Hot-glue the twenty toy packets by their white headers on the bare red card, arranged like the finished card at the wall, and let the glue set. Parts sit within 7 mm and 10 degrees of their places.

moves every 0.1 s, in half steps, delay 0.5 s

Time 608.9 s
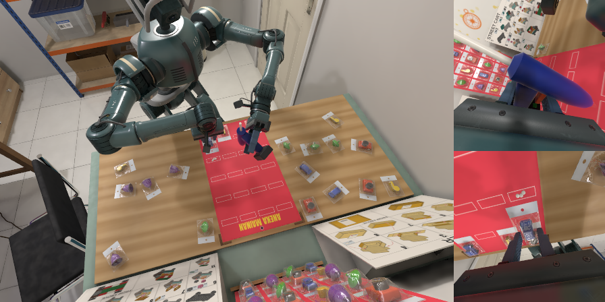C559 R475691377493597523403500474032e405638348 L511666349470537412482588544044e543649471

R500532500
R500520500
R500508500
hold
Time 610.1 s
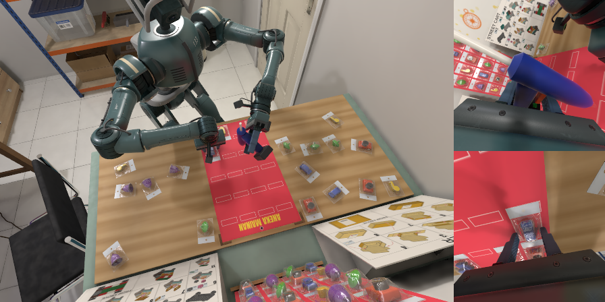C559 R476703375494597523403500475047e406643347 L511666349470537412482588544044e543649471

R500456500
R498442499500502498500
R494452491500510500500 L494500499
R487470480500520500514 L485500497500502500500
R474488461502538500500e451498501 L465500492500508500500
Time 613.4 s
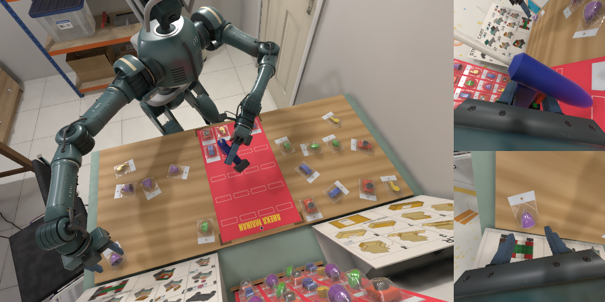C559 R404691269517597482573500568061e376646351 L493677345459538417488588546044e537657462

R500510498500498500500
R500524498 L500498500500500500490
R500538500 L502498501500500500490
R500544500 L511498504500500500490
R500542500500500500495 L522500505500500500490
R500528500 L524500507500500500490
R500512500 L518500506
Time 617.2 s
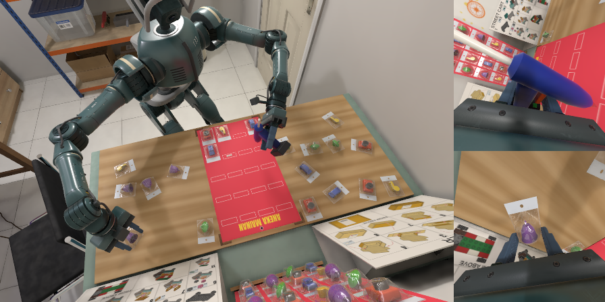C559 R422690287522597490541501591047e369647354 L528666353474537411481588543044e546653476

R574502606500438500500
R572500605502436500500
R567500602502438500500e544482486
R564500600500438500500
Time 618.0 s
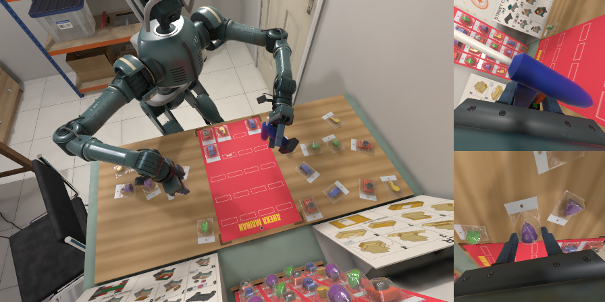C559 R457690332521597512450500587047e374645352 L533666355477537410479588542044e547653479

R555500586500440498500e577482496
R552500584500440498500e581480502
R550500581500438500500
R547500571500442500500
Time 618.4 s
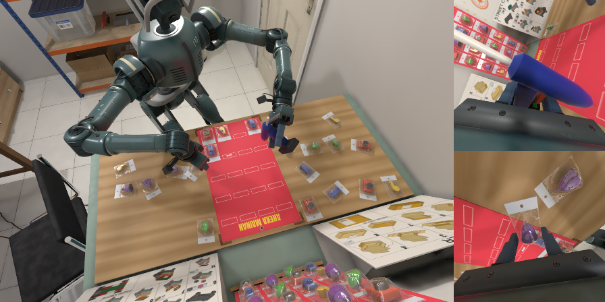C559 R470690353513597520416500555047e386642349 L533666355477537410479588542044e547653479

R543500560500450500500
R530498542501464498500
R518500527501478498500
R509500512500490500500
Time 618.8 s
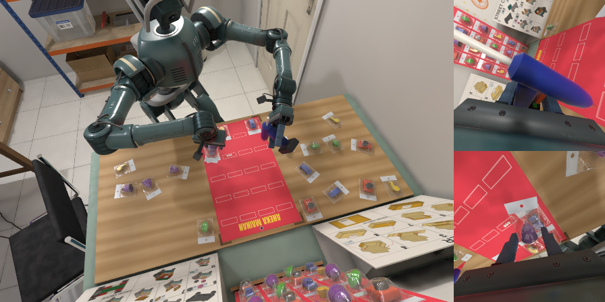C559 R482691372503597523401500511047e403638348 L533666355477537410479588542044e547653479

hold
hold
hold
hold
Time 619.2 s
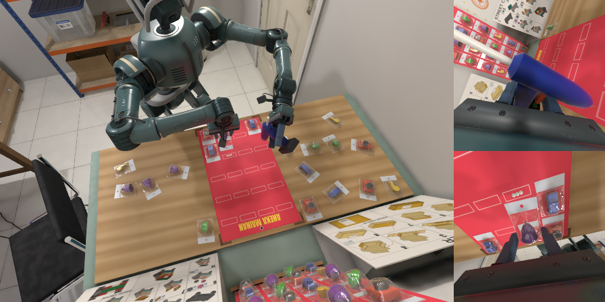C559 R490691383495597523403500478047e419637350 L533666355477537410479588542044e547653479

R500500492
R502504483
R502514481500498500500
R503526485
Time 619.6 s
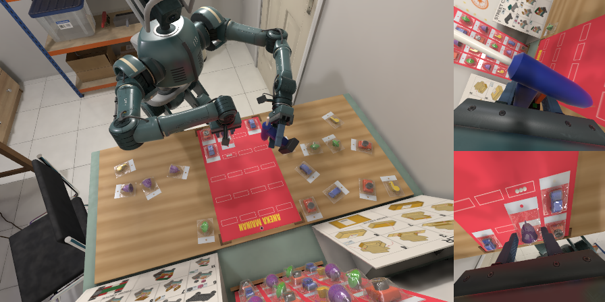C559 R491691384494597523403500475047e422637351 L533666355477537410479588542044e547654479

R502536491
R501542498
R500540500
R500534500
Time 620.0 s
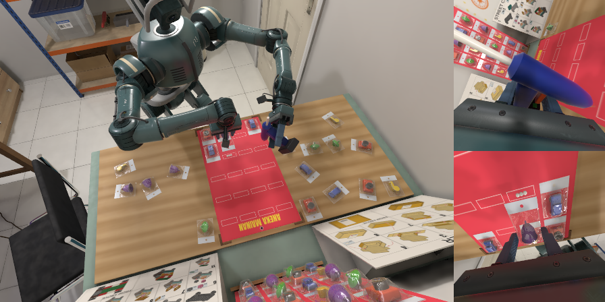C559 R491691382494597523403500475047e421637350 L533666355477537410479588542044e547654479

R500522500
hold
hold
R500506500500500500508
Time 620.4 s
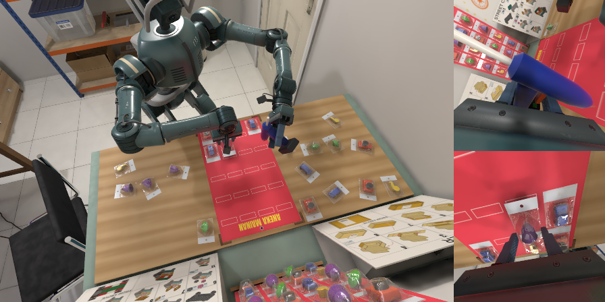C559 R491699380494597523403500474047e421641350 L533666355477537410479588542044e547654479

hold
hold
hold
hold
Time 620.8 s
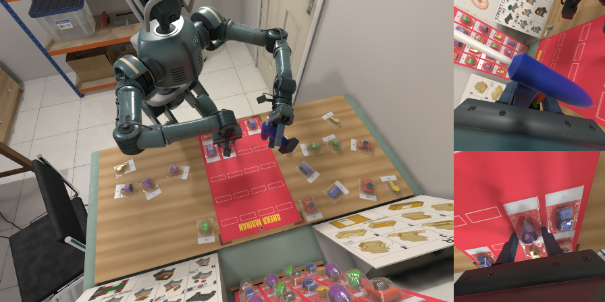C559 R491702380494597523403500474048e422643350 L533666355477537410479588542044e547653479

R500500500
hold
hold
R500490500
R500478500
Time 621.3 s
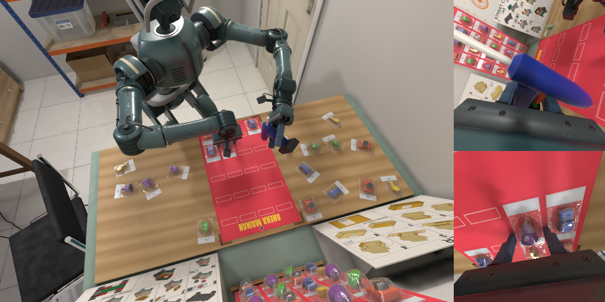C559 R491703380494597523403500474056e422643350 L533666355477537410479588542044e547654479

R500456500
R500442498
R497450486498500499500 L498498499
R492470467496502499505 L492498492
R487486435491504498500 L479498478
R482496406487504497500e464492494 L464498467
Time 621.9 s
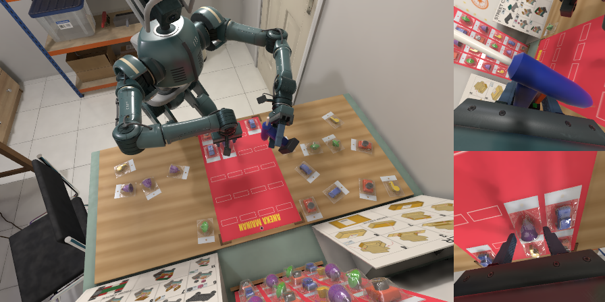C559 R491700380494597523403500474056e422642350 L533666355477537410479588542044e547654479

R479502384483504496500 L452498454
R477502374480506494500 L445500447
R476502370480506494500 L439498442
R474500369481506496500 L439498442
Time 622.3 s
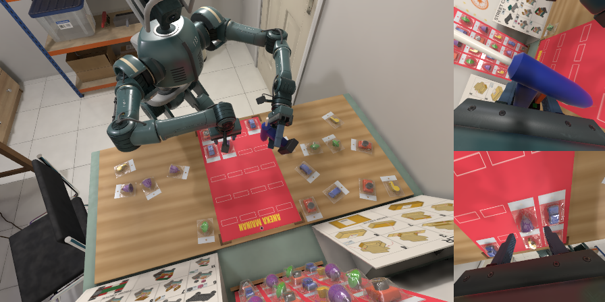C559 R490691375495598521403500475061e420638350 L532666353477537410479588542044e547653478

R472500369479506497500 L439500442
R472502369479506497500 L442502444500500500500
R474502369479506497500e494502499 L447516449
R472500371481506496500 L456532459
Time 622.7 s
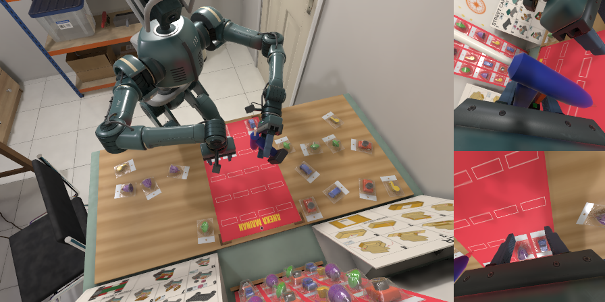C559 R486691350499600508402501479061e412638348 L521666343477537410479588542044e542651469

R475498383481506496500 L471542472
R479500400483504498500 L482542486
R487500433487502499500 L493532496
R494500464 L500518500
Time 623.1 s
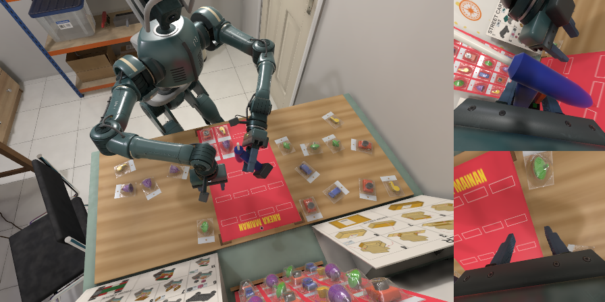C559 R479691321501600494401500483061e407639348 L508667330477538410479588542044e531650456

R499500486 L500506502
R501500498498500499500
hold
hold
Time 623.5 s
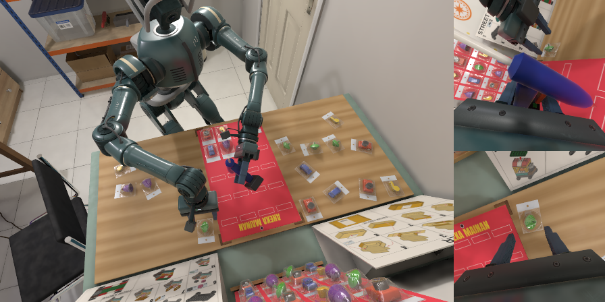C559 R474691298502598482401500487061e408640348 L502675325477537410479588542044e524655449

hold
hold
R500504498 L500498500500500500490
R501510498
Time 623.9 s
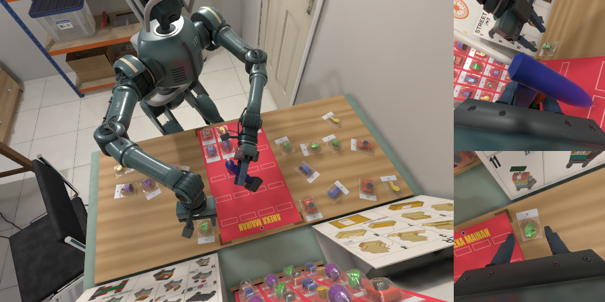C559 R473691295503598479401500487061e409640348 L502677325477537410479588542044e524656449

R501524498 L502500500500500500490
R500538500500502502500 L504500501500500500490
R500546500 L511500504500500500490
R500544500500500500491 L520498506500500500490
R500530500 L522500507500500500490
R500514500 L518500506
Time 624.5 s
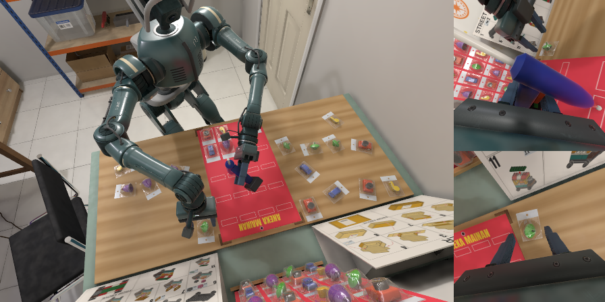C559 R473692294503598479401500487061e409641348 L502677325477537410479588542039e524656449

R500504500
hold
hold
hold
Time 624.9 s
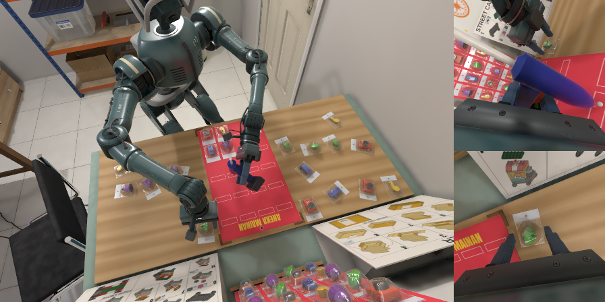C559 R473701294502598480401500487056e409644347 L505677326477537410479588542038e525657450

hold
hold
hold
R498498500500500500497 L500488500500500500508
L502476500
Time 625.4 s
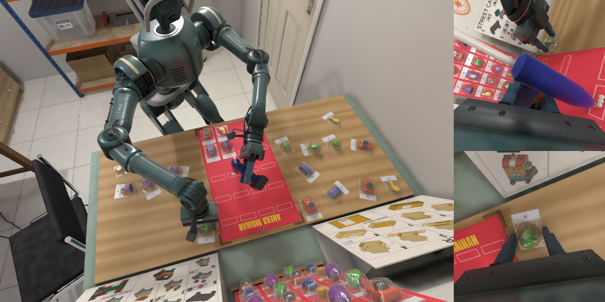C559 R473703294502598480401500487052e409645347 L507677326477537410479588542038e526658450

L502456500500500500508
R500500502500500500497 L500446500
L500456500500500500508
R500500500500500500497 L500472500
L500488500
hold
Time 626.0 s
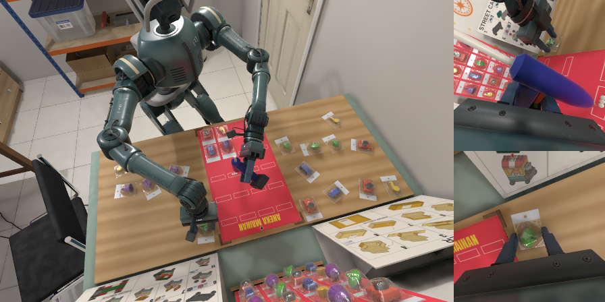C559 R473702294502598480401500487049e409645347 L507674326477537410479588542042e526656450

R500500500500500500497
hold
R500490500 L504500501
R500478500 L513498503
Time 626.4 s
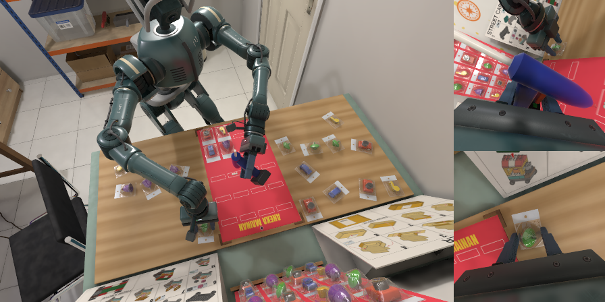C559 R473702294502598480401500487045e409645347 L507666326477537410479588542043e525652450

R500458502 L531498509500496500500
R501444504 L550500513500490500500
R506452515e499474504 L568500517500488500500
R511472530500498500500e493478504 L579498521500488500500
R520488559500496500500 L585498523501486498500
R528496584500496500500 L585500523501484498500
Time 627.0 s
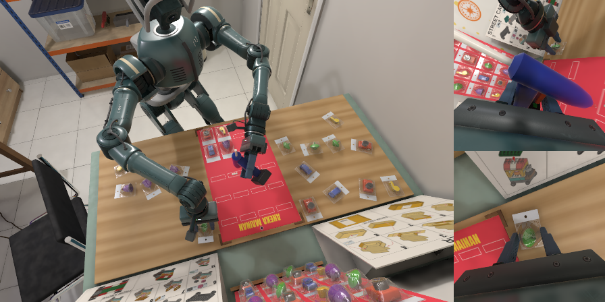C559 R473700294502598479401500487044e409644347 L508666326477537410479588542043e526652450

R533500599500494500500 L577500521500486500500
R537498608500494500500 L568500519500488500500
R540498612502494500500 L546500514500492500500
R538500612502494501500 L527498508500494500500
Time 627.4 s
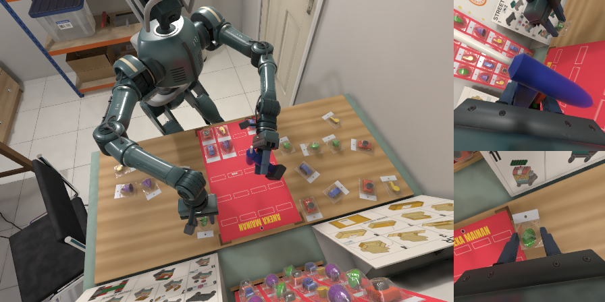C559 R474691298503598479401500487044e408640348 L522666330484537409475588540043e531652455

R538502612500494502500 L511498504500498500508
R540500612500494500500e537482510
R537500606502494500500
R533500597502494500500
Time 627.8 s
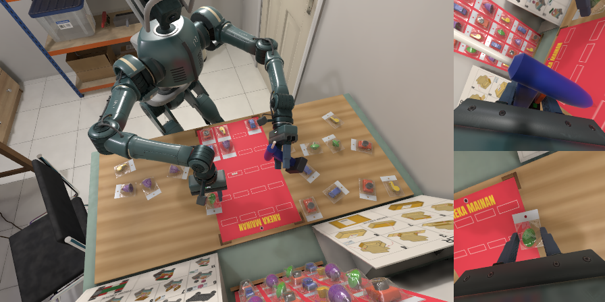C559 R482691318504598479402500483044e406638348 L539666334494538408472588538043e535651459

R525502574
R518500549500498500500 L500500500
R508500525
R502500508502498500500
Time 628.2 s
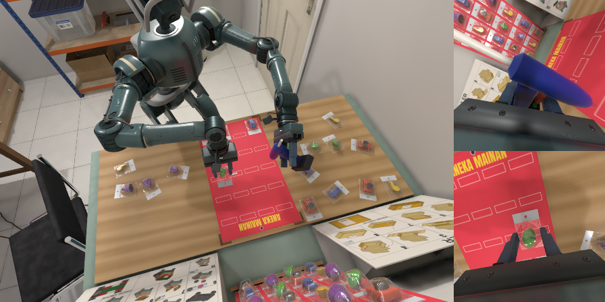C559 R490691342504598479402500478044e413635349 L542666335496538407471588537044e536651460

hold
hold
hold
R502500491
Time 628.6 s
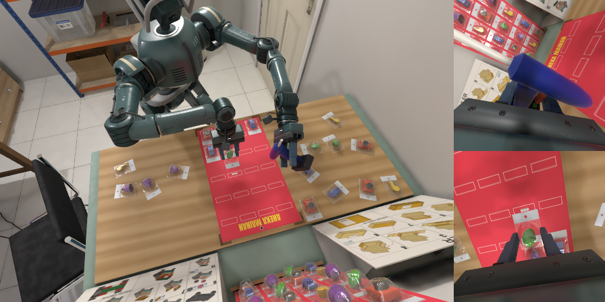C559 R496691359505598479403500475044e420633351 L542666335496538407471588537044e536651460

R505504485
R507514476
R506526472498498500500
R504536481
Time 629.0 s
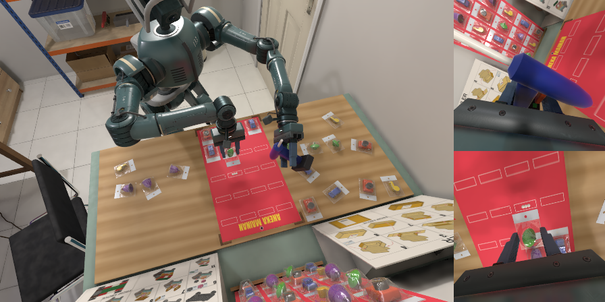C559 R497691360506598480403500475044e421633351 L542666335496538407471588537044e536652460

R503542493
R501538498
R500532500
R500520500
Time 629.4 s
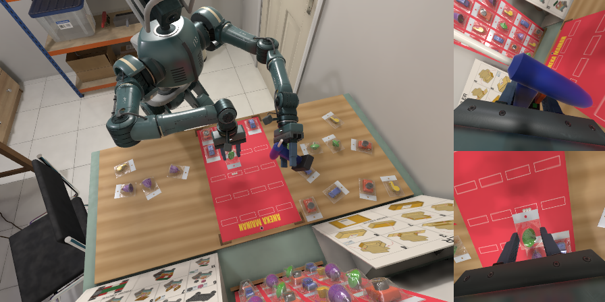C559 R497692357506598480403500475044e421634351 L542666335496538407471588537044e536652460

hold
hold
R500506500500500502512
hold
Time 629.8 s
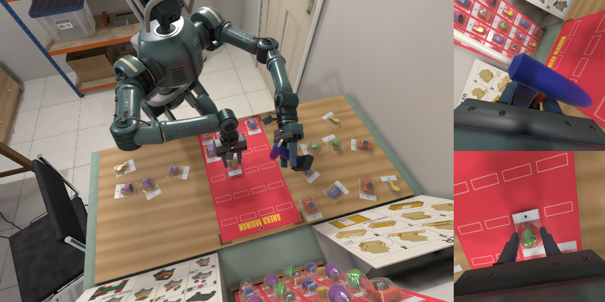C559 R498700354505598480404500474044e421638350 L542666335496538407471588537044e536652460

hold
hold
hold
hold
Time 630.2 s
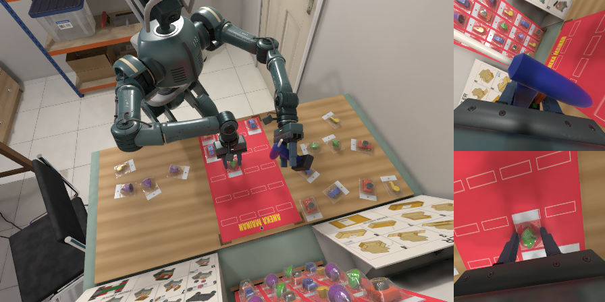C559 R498702354506598479403500474044e422639350 L542666335496538407471588537044e536652460

R500490500
R498478500
R498456500
R500444502e495470505
R500452500
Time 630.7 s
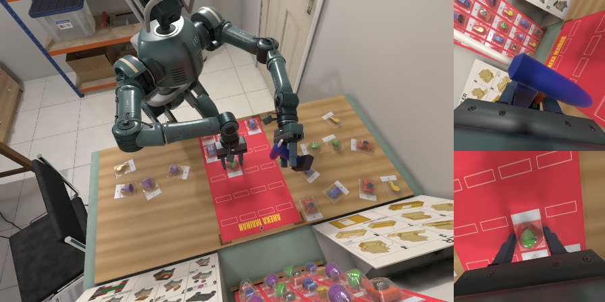C559 R498703354505598480403499474056e422639350 L542666335496538407471588537044e536652460

R500470500
R500488500
hold
hold
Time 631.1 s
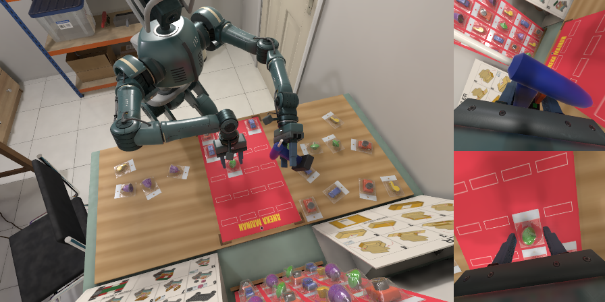C559 R498698354505598480404499474056e421637351 L542666335496538407471588537044e536652460

B500502497
B501506489
B504511477
B506517466
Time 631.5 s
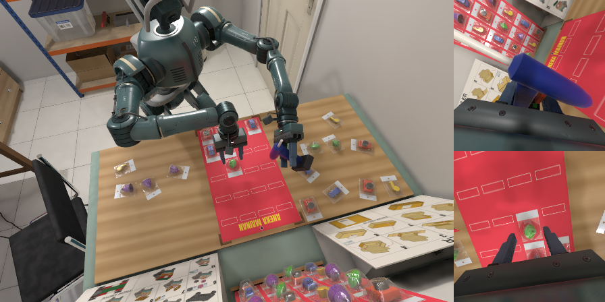C559 R498691354505598480403499474056e421634351 L542666335496538407471588537044e536651460

R500500500 B508522455
B510527446
B512530438
B512533434
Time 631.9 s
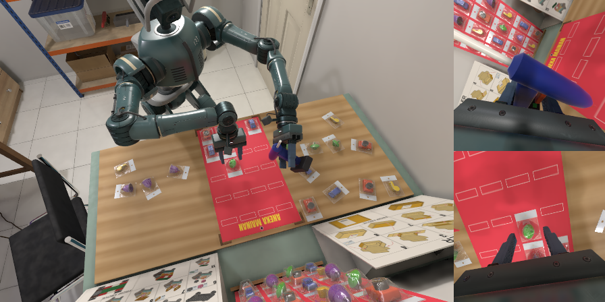C559 R497691354504598479403499476056e420634352 L541666334494538408472588538044e536651460

B513534430
B513535429
B514534430
B513532434
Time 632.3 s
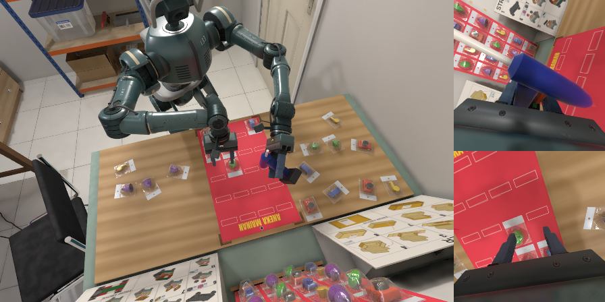C559 R488691350501598479400499490056e413634359 L529666324481538409478588541044e542651450

B511530439
B510526446
B508522455
B506517466
